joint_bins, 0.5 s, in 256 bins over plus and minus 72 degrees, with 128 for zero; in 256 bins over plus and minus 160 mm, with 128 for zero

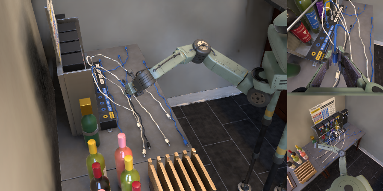R joints 27 115 -95 82 73 -100 -79, 877 19 981, 43 -54 -72, -78 -63 1, 14. Torso joints 579. Base. Camera 651 1219 1924, 10 -78 -62, -99 -10 -3

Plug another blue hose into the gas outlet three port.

141 118 132 139 86 143 113 0 128 128 128 128
